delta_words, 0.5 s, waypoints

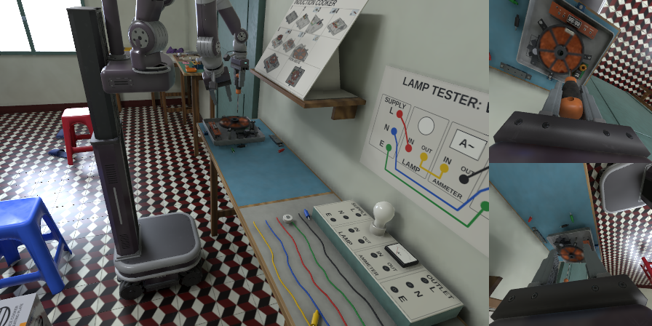R -71 334 1105, 18 90 40, -96 25 -12, 48. L -11 362 1475, 0 100 0, -56 -1 83, 33. Base. Camera 603, 2 49 87, 100 -5 0

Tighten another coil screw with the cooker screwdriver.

R right 0 tipaway 0 L left 35 away 10 ccw 63 close 10 B500500500
